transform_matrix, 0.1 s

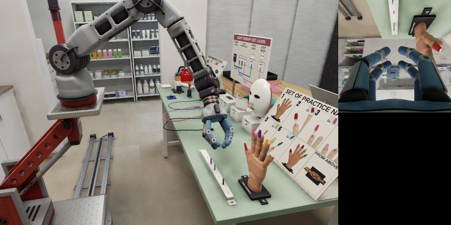R 727 -397 160, -2 -71 -70, 100 -3 0, 16, tips 18 -16 147, 18 16 147, -18 15 146, -18 -15 146. Base. Camera 427 -1014 577, 17 90 -40, 98 -20 -3
matrix: 0.018 1.000 -0.018 0.727 0.701 -0.026 -0.713 -0.397 -0.713 0.000 -0.701 0.160; gripper: 0.016; thumb: 0.018 -0.016 0.147; index: 0.018 0.016 0.147; middle: -0.018 0.015 0.146; ring: -0.018 -0.015 0.146
base: 0.000 0.000 0.000

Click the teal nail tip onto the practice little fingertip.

matrix: 0.010 1.000 -0.015 0.725 0.686 -0.017 -0.728 -0.375 -0.728 -0.003 -0.686 0.118; middle: -0.018 0.015 0.147
